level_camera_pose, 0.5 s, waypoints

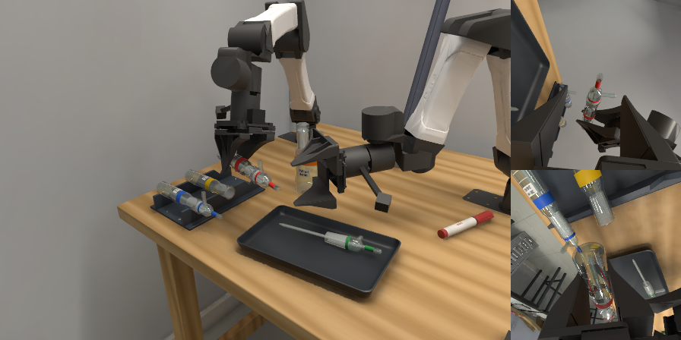R -68 319 719, -10 93 -35, 81 28 51, 28. L 59 307 601, -98 5 -21, -5 -100 -1, 75. Camera 436, -2 42 91, 100 6 0
R483580430490593465581528551028 L515577400402505479495400499075

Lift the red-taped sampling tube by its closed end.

R483580430490593466582527551018 L512576400402504479496400499075
